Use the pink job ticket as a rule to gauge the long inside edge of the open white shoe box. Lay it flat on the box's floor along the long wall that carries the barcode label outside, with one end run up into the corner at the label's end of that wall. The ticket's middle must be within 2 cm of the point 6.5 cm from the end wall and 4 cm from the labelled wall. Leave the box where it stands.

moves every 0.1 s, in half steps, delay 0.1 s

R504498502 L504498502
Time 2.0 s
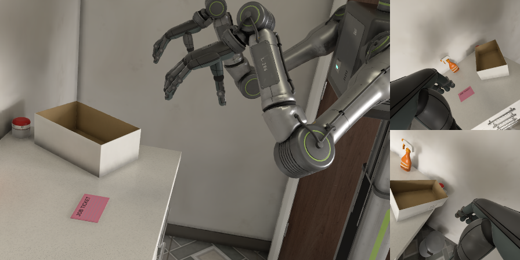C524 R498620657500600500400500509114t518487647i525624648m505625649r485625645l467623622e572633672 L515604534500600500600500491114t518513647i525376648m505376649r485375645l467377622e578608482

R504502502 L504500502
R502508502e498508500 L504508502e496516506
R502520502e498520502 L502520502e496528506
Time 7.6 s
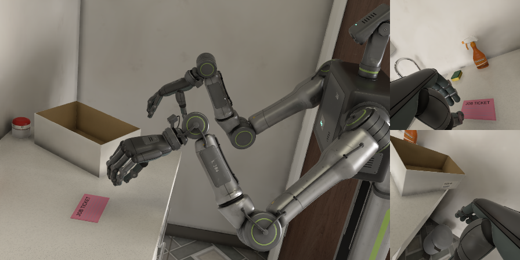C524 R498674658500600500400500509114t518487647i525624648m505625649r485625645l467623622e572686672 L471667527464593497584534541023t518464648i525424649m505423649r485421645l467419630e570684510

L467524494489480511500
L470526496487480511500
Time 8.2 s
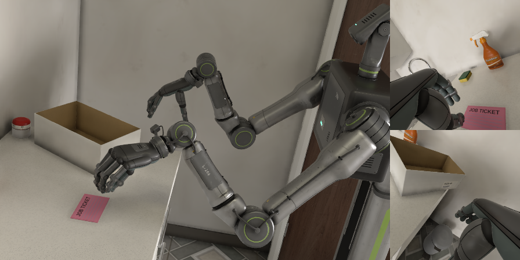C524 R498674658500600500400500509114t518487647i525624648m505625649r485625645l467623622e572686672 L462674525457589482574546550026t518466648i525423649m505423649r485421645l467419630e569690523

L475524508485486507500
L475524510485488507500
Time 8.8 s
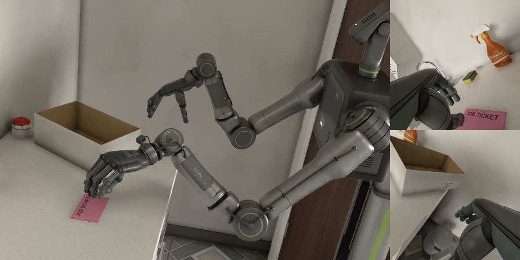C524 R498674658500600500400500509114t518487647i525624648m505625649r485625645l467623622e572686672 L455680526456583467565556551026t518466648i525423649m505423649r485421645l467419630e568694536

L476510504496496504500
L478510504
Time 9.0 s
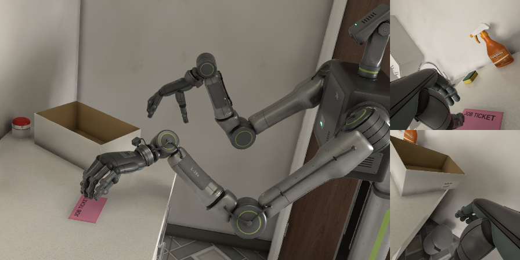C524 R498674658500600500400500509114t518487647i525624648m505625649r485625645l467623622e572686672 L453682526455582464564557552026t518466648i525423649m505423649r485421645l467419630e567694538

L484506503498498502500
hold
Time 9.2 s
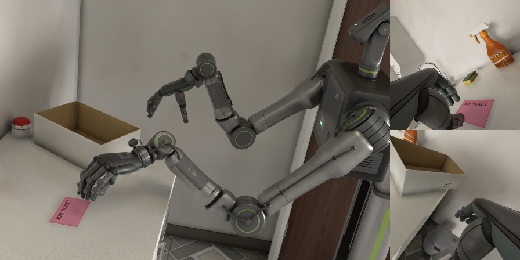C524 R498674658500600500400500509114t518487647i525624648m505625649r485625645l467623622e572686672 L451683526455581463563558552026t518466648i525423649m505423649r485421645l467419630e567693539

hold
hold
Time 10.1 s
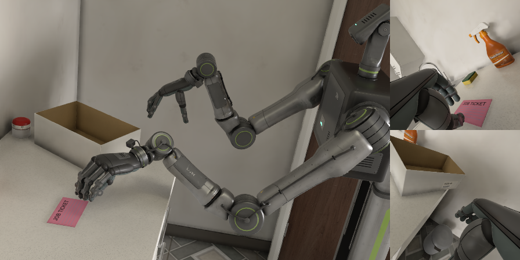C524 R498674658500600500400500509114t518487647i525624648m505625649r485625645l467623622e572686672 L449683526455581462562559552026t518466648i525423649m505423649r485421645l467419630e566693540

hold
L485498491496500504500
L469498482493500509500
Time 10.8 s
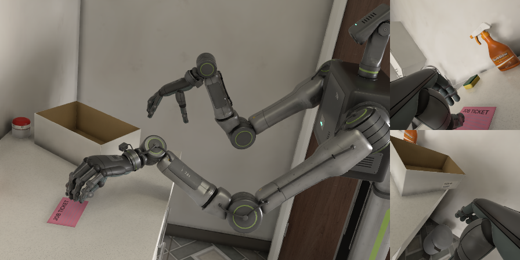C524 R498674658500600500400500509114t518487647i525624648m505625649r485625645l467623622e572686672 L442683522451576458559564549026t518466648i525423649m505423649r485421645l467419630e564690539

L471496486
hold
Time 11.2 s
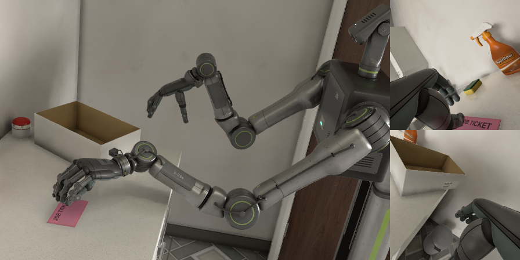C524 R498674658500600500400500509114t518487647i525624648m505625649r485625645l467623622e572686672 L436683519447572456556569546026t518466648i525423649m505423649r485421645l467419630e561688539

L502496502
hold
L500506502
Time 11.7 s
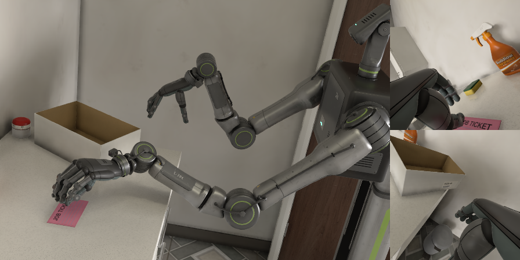C524 R498674658500600500400500509114t518487647i525624648m505625649r485625645l467623622e572686672 L435683519446572456555569546026t518466648i525423649m505423649r485421645l467419630e561687539

L502534504
L510524503
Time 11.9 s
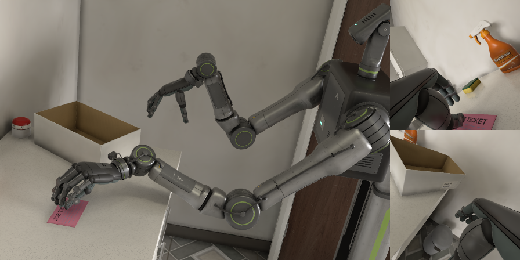C524 R498674658500600500400500509114t518487647i525624648m505625649r485625645l467623622e572686672 L435687519446572456555569546026t518466648i525423649m505423649r485421645l467419630e562688539

L524514504
L542506505
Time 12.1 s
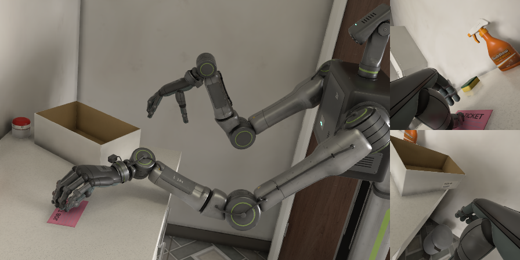C524 R498674658500600500400500509114t518487647i525624648m505625649r485625645l467623622e572686672 L436689519446572456555570546024t518464647i525423649m505423649r485421645l467419630e562689540

L561502505
L575500506t499505501
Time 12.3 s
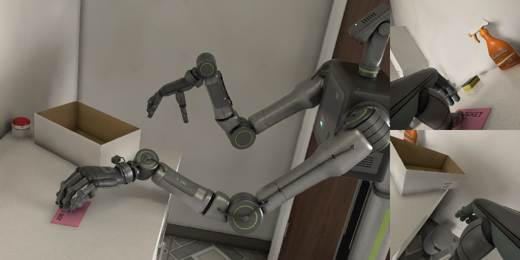C524 R498674658500600500400500509114t518487647i525624648m505625649r485625645l467623622e572686672 L439689519446572456555570546022t518462647i525423649m505423649r485421645l467419630e565691539

L585500507t499506502
L589500509t499507502
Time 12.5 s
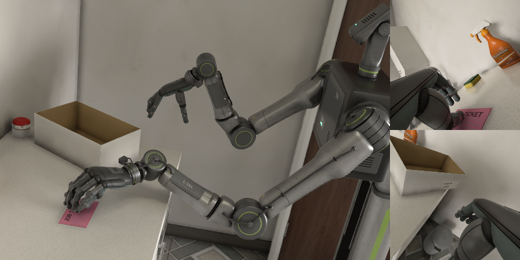C524 R498674658500600500400500509114t518487647i525624648m505625649r485625645l467623622e572686672 L445689520446572456555570546022t519462647i525423649m505423649r485421645l467419630e568695538

L591502509t499507502
L591502509t499508501
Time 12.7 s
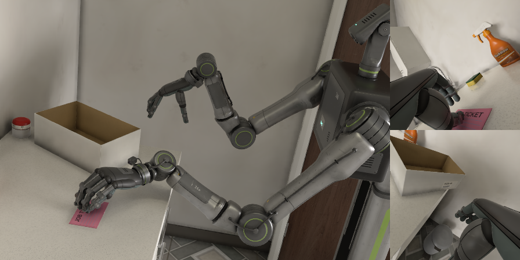C524 R498674658500600500400500509114t518487647i525624648m505625649r485625645l467623622e572686672 L452689521446572456555570546022t519463648i525423649m505423649r485421645l467419630e573700538

L593502509t498509501
L593502509
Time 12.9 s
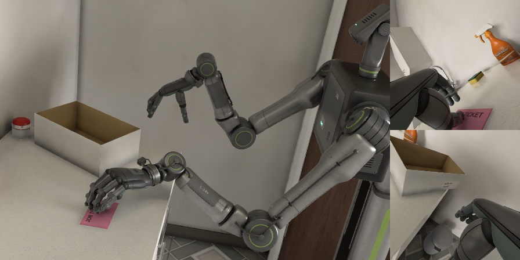C524 R498674658500600500400500509114t518487647i525624648m505625649r485625645l467623622e572686672 L459689522446572456555570546023t519463648i525423649m505423649r485421645l467419630e578704537

L593502509t498510502
L593504509500498498500
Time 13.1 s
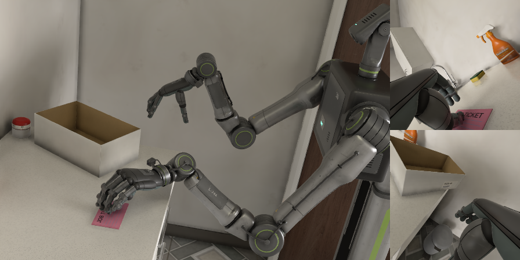C524 R498674658500600500400500509114t518487647i525624648m505625649r485625645l467623622e572686672 L466689522446572456555570546024t518464648i525423649m505423649r485421645l467419630e583708537

L593504509t498510502
L593504509t498510501
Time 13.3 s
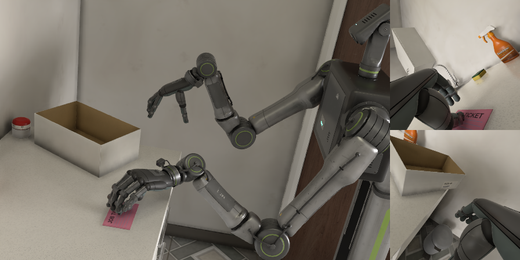C524 R498674658500600500400500509114t518487647i525624648m505625649r485625645l467623622e572686672 L474689523446572456555570546023t518464648i525423649m505423649r485421645l467419630e588711538

L593504507t498511501
L591504507t498512501
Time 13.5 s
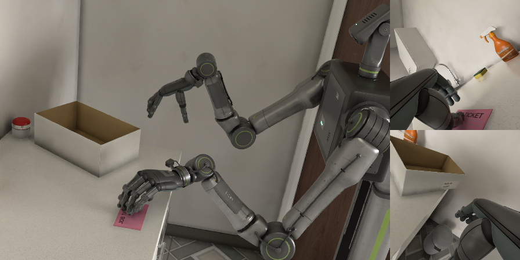C524 R498674658500600500400500509114t518487647i525624648m505625649r485625645l467623622e572686672 L481689524446572456555570546024t518464648i525423649m505423649r485421645l467419630e593714539

L585504507
L575504506t497512502
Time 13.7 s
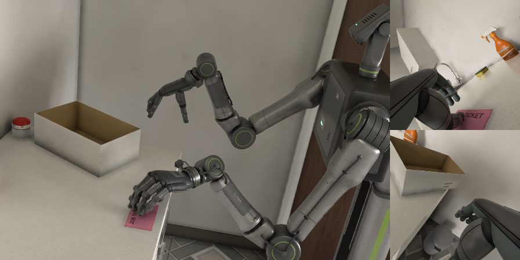C524 R498674658500600500400500509114t518487647i525624648m505625649r485625645l467623622e572686672 L488689525446572456555570546024t518465647i525423649m505423649r485421645l467419630e599717540

L561506505
L540496501
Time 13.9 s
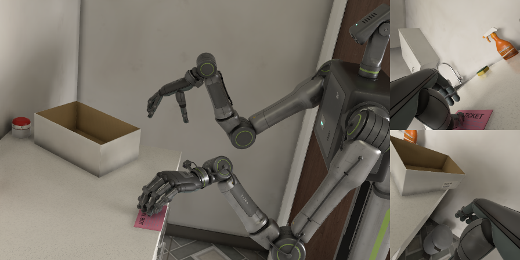C524 R498674658500600500400500509114t518487647i525624648m505625649r485625645l467623622e572686672 L494688525446572456555570546025t518465647i525423649m505423649r485421645l467419630e603719541

L515482493t497512502
L501470490t497512502
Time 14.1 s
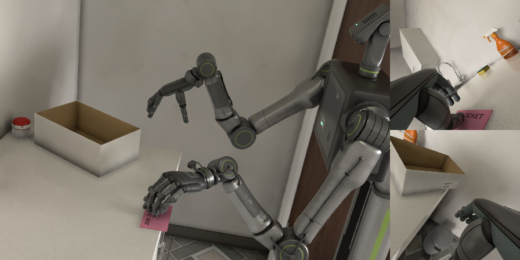C524 R498674658500600500400500509114t518487647i525624648m505625649r485625645l467623622e572686672 L497688526446572456555570546026t518466648i525423649m505423649r485421645l467419630e606721542

L498466494
L500468500t499504500
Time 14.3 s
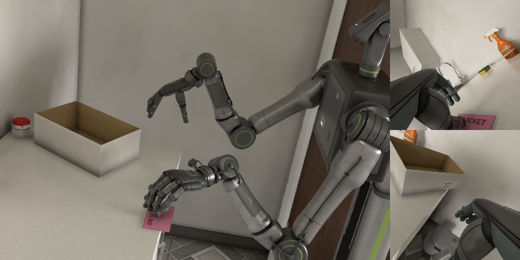C524 R498674658500600500400500509114t518487647i525624648m505625649r485625645l467623622e572686672 L497686524447572456555569546034t516475649i525423649m505423649r485421645l467419630e605720541

Lt501494499
Lt502491499
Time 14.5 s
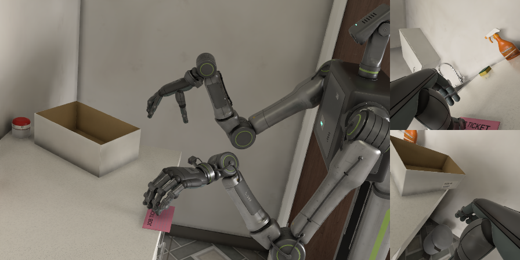C524 R498674657500600500400500509114t518487647i525624648m505625649r485625645l467623622e572686672 L496684524447572456555569546036t516476649i525423649m505423649r485421645l467419630e603719540

Lt502492499
Lt501495499
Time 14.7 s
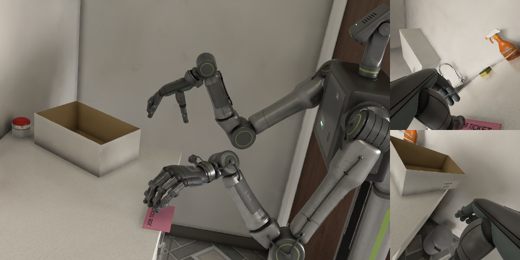C524 R498674658500600500400500509114t518487647i525624648m505625649r485625645l467623622e572686672 L496683525447572456555569546029t517470649i525423649m505423649r485421645l467419630e602719540

hold
L504498504t500501500i500498500m500498500r500499500l500499500
L513496511500504500500t500505500i500495500m500495500r500495500l500495500
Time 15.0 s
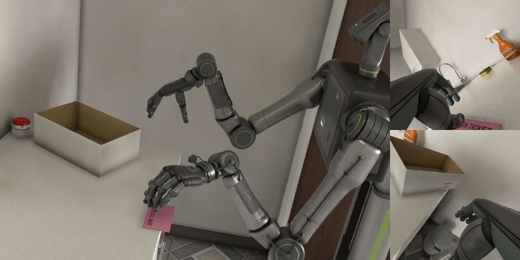C524 R498674657500600500400500509114t518487647i525624648m505625649r485625645l467623622e572686672 L496683524447572456555569546026t518466648i525423649m505423649r485421645l467419630e602719540

L524496520500510498500t500508500i500492500m500492500r500492500l500492500
L534496529502514498500t500510500i500490500m500490500r500490500l500490500
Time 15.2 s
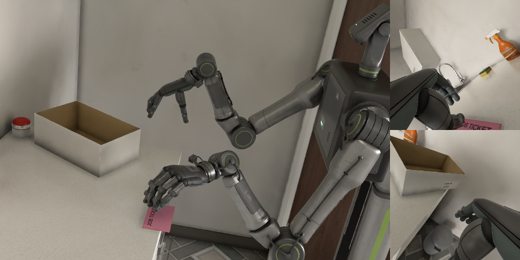C524 R498674657500600500400500509114t518487647i525624648m505625649r485625645l467623622e572686672 L497683525447572456556569546030t517468648i525420649m505420649r485420645l467417630e602719540

L541496535502518496500t500511500i500489500m500489500r500490500l500490500
L545494539504520496500t500509500i500491500m500491500r500491500l500492500
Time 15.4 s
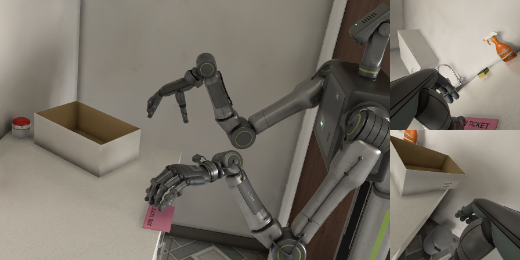C524 R498674658500600500400500509114t518487647i525624648m505625649r485625645l467623622e572686672 L499683527446573458558569544042t517474648i525414649m505414649r485413645l467411630e604720541

L547494540504520496500r500495500
L547498542504520496500
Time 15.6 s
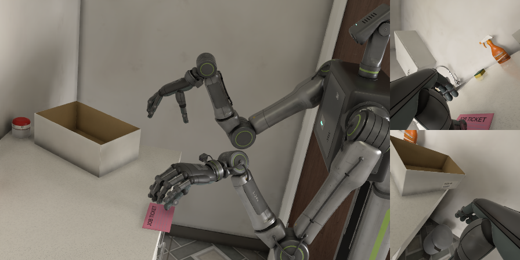C524 R498674658500600500400500509114t518487647i525624648m505625649r485625645l467623622e572686672 L502683530444573461561568541056t517481648i525407649m505407649r485407645l467404630e607721542

L545500543504520496500
L541506539502520496500
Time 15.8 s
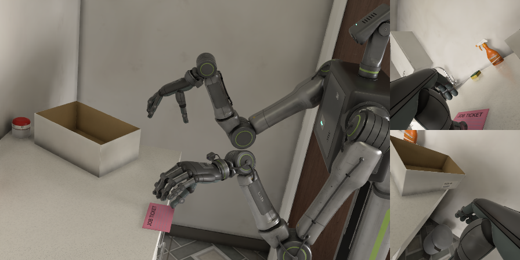C524 R498674658500600500400500509114t518487647i525624648m505625649r485625645l467623622e572686672 L506683534443574465564567539060t517483648i525405649m505405649r485405645l467403630e610722543

L537510533502518496500
L524524522
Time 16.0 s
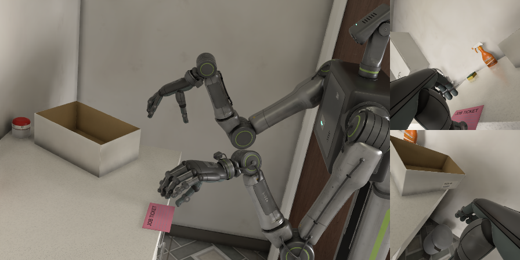C524 R498674658500600500400500509114t518487647i525624648m505625649r485625645l467623622e572686672 L509683537442575469567566535060t517483648i525405649m505405649r485405645l467403630e613723545

L509536513
L500542506
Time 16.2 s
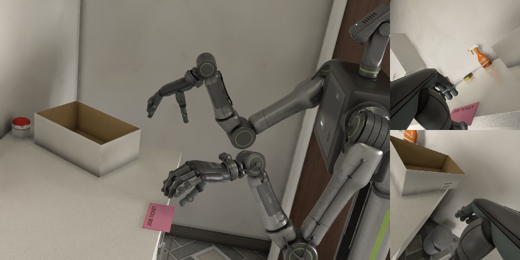C524 R498674658500600500400500509114t518487647i525624648m505625649r485625645l467623622e572686672 L512685540442576472569565533060t517483648i525405649m505405649r485405645l467403630e616725546

L496542504
L496538502
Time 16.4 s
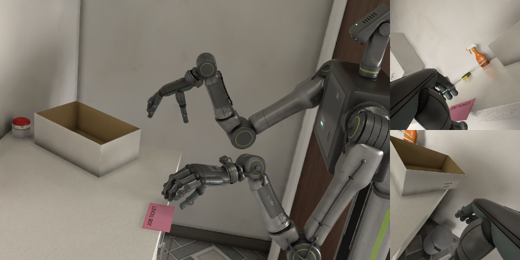C524 R498674658500600500400500509114t518487647i525624648m505625649r485625645l467623622e572686672 L512688540442576472569565532060t517483648i525405649m505405649r485405645l467403630e619726547

L496534502
L496536502
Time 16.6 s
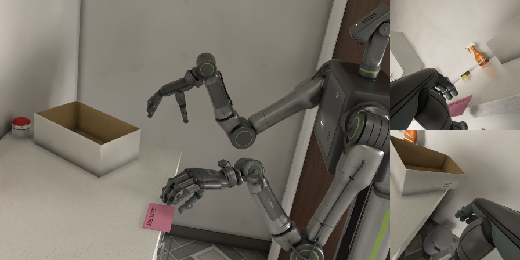C524 R498674658500600500400500509114t518487647i525624648m505625649r485625645l467623622e572686672 L511692540442576473569565532060t517483648i525405649m505405649r485405645l467403630e621726548

L494536502
L496532502
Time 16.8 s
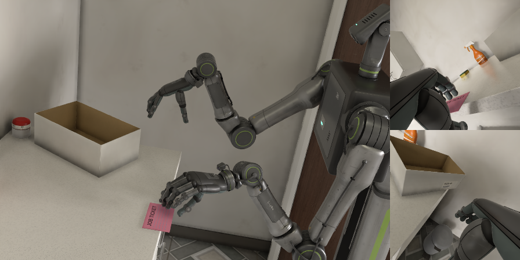C524 R498674658500600500400500509114t518487647i525624648m505625649r485625645l467623622e572686672 L511695540442576472569565532060t517483648i525405649m505405649r485405645l467403630e624727549

L500522502
L508512499
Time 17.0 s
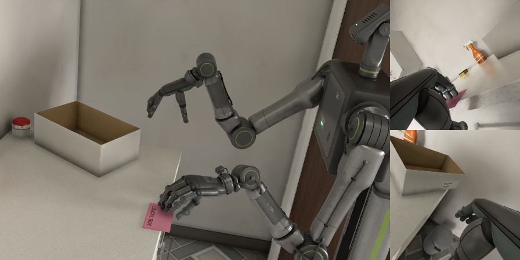C524 R498674658500600500400500509114t518487647i525624648m505625649r485625645l467623622e572686672 L510698541442576472569565532060t517483648i525405649m505405649r485405645l467403630e625727550

L514504499
L512496499i500501500
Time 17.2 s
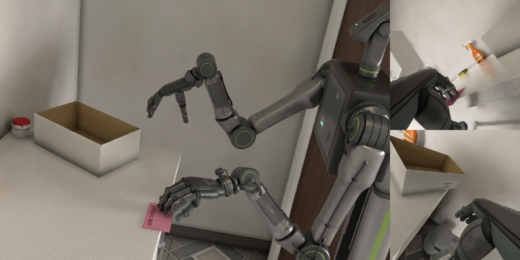C524 R498674658500600500400500509114t518487647i525624648m505625649r485625645l467623622e572686672 L510699541441576472569565532061t517483648i525405649m505404650r485405645l467403630e627727550

L508488499m500503499
L504486500m500503499
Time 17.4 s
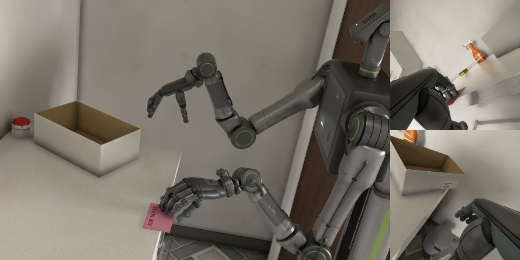C524 R498674658500600500400500509114t518487647i525624648m505625649r485625645l467623622e572686672 L511699540441576472569565532062t517483648i525404649m505403650r485405645l467403630e628728550

hold
hold
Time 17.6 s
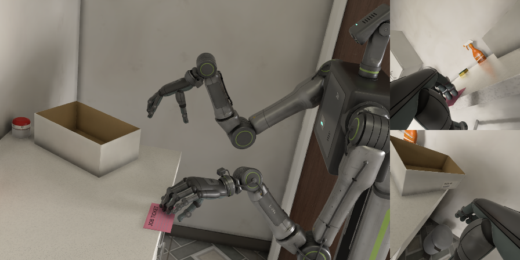C524 R498674658500600500400500509114t518487647i525624648m505625649r485625645l467623622e572686672 L511698540442576473569565532060t517483648i525405649m505406649r485405645l467403630e627727550

Lm500499500
hold
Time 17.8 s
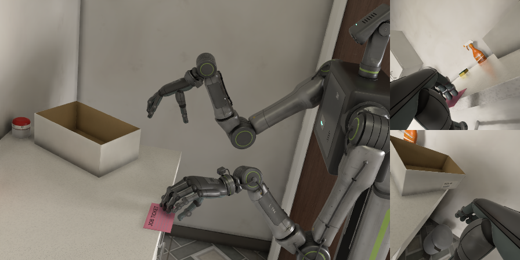C524 R498674658500600500400500509114t518487647i525624648m505625649r485625645l467623622e572686672 L511697540442576473569565532060t517483648i525405649m505406649r485405645l467403630e627727550

L502498502
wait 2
L502500502
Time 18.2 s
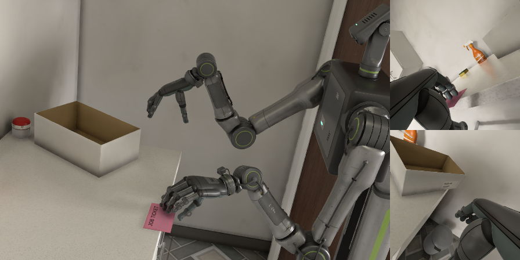C524 R498674658500600500400500509114t518487647i525624648m505625649r485625645l467623622e572686672 L511697540442576473569565532060t517483648i525405649m505405649r485405645l467403630e627727550

hold
hold
hold
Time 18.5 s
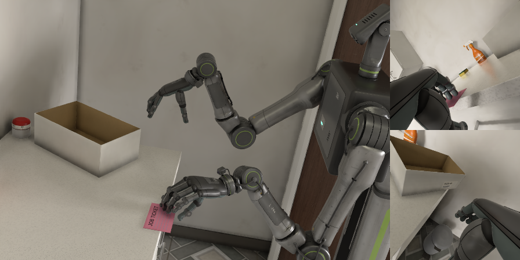C524 R498674658500600500400500509114t518487647i525624648m505625649r485625645l467623622e572686672 L511698540442576473569565532060t517483648i525405649m505405649r485405645l467403630e627727550

L500494504502486496500t501498500i500502500m500501500r500502500l501501500
L496490506503472492500t501495500i500503500r500504500l501504500
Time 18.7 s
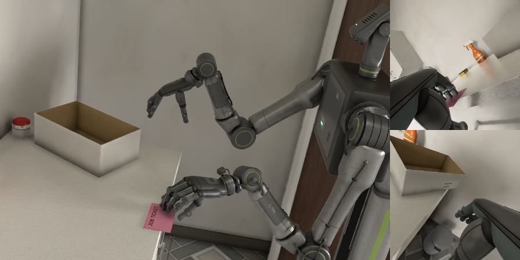C524 R498674658500600500400500509114t518487647i525624648m505625649r485625645l467623622e572686672 L511698540442576472569564532060t517483648i525406649m505405649r485405645l467403630e627727550

L495486508505462490500t501482498i500509499m500504500
L495484508505458490500t500498500i500502500m500502500l500501500
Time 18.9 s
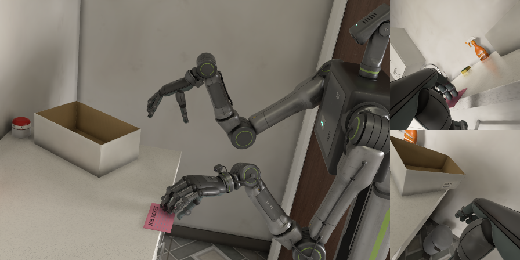C524 R498674657500600500400500509114t518487647i525624648m505625649r485625645l467623622e572686672 L511697540446578469568562539055t518480648i525408649m505406649r485408645l468405630e624727554

L494484506505456490500t500501500i500502500m500504500r500503500l500503500
L494484504505454490500t500498500i500503500m500501500r500504500l500505500
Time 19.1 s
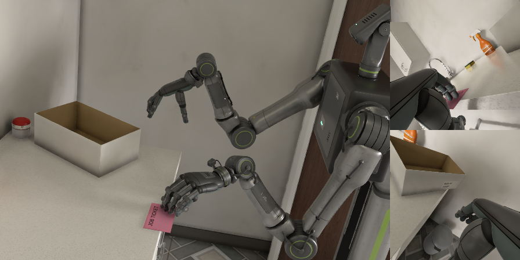C524 R498674658500600500400500509114t518487647i525624648m505625649r485625645l467623622e572686672 L511696541452580464564560548047t518474647i525411649m505408649r485409645l468406630e619726561

L494488502503454492500t501481496i500510498m500504499r500504500
L494490500504456496500t500500501i500502500m500502500r500502500l499500500
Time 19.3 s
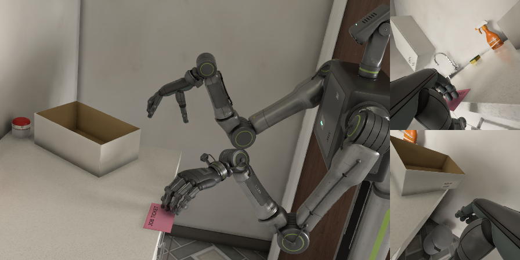C524 R498674658500600500400500509114t518487647i525624648m505625649r485625645l467623622e572686672 L510695541459582460560557557043t518473647i525414649m505410649r485412645l468410630e614724566

L494490498500456498500t499504502i500500501m500504501r500503500l500502500
L494492498498456502500t499506502i500500501m500503501r500504500l500504500
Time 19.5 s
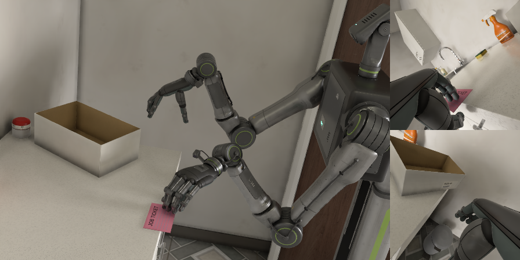C524 R498674658500600500400500509114t518487647i525624648m505625649r485625645l467623622e572686672 L510695540466583456553556564037t518469647i525416649m505412648r485413645l467410630e609721570

L492494499492456503500t500499500m500504500r500504500
L494498498488456505500t500497500i500504500m500505500r500504500l500504500
